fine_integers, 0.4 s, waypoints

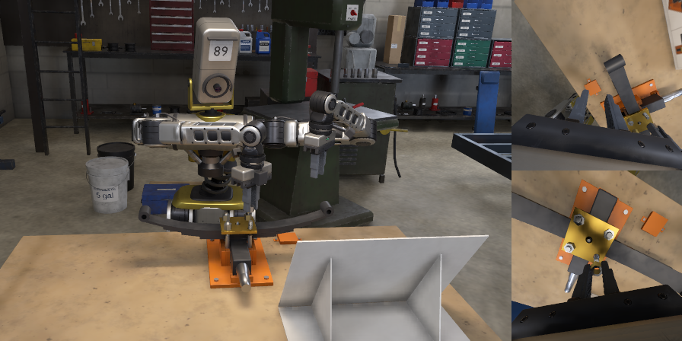R 430 134 185, -1 0 -100, -69 72 1, 18. L 321 332 252, 0 0 -100, 82 -58 0, 30. Base. Camera 1661 92 720, -94 4 -33, 3 100 3
42955,13372,18481,11718,-29050,-40,1810,32085,33157,25196,27916,14410,-36,2987,0,0,0

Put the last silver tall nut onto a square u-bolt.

43161,13566,17881,12498,-28818,87,22,32085,33157,25196,27953,14392,-25,2987,7,11,3
